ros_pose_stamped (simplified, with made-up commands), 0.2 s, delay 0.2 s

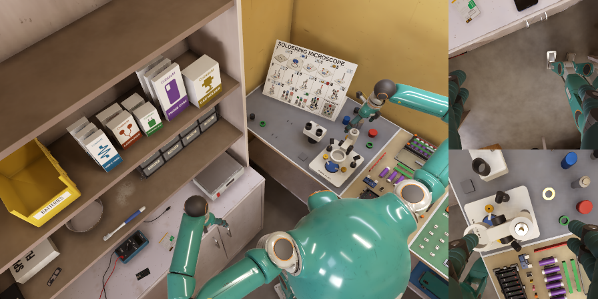R 421 -323 239, 14 6 -99, 18 -98 -3, 106, tips 0 -63 146, 12 60 147, -12 61 147. L 223 421 204, 0 0 -100, 0 -100 0, 126, tips 0 75 145, 12 -74 147, -12 -74 147. Base. Camera -198 390 1350, 54 -11 -84, -33 -94 -9
right_pose: {position: {x: 0.4209, y: -0.3226, z: 0.2388}, orientation: {x: -0.993, y: -0.091, z: -0.074, w: 0.024}}
right_gripper: {position: 0.1060}
right_thumb: {thumb_x: 0.0000, thumb_y: -0.0626, thumb_z: 0.1460}
right_index: {index_x: 0.0115, index_y: 0.0599, index_z: 0.1468}
right_middle: {middle_x: -0.0115, middle_y: 0.0610, middle_z: 0.1470}
left_pose: {position: {x: 0.2229, y: 0.4209, z: 0.2043}, orientation: {x: 1.000, y: 0.000, z: -0.001, w: 0.001}}
left_gripper: {position: 0.1261}
left_thumb: {thumb_x: 0.0000, thumb_y: 0.0751, thumb_z: 0.1455}
left_index: {index_x: 0.0115, index_y: -0.0740, index_z: 0.1466}
left_middle: {middle_x: -0.0115, middle_y: -0.0740, middle_z: 0.1466}
base: {forward: 0.0000, left: 0.0000, turn_left: 0.000}

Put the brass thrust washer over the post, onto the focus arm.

right_pose: {position: {x: 0.4556, y: -0.3534, z: 0.2613}, orientation: {x: -0.980, y: -0.190, z: -0.056, w: 0.023}}
right_gripper: {position: 0.0777}
right_thumb: {thumb_x: 0.0000, thumb_y: -0.0513, thumb_z: 0.1457}
right_index: {index_x: 0.0115, index_y: 0.0400, index_z: 0.1413}
right_middle: {middle_x: -0.0115, middle_y: 0.0424, middle_z: 0.1445}
left_pose: {position: {x: 0.2231, y: 0.4208, z: 0.2043}, orientation: {x: 1.000, y: 0.000, z: -0.001, w: 0.001}}
base: {forward: -0.0001, left: 0.0000, turn_left: 0.000}
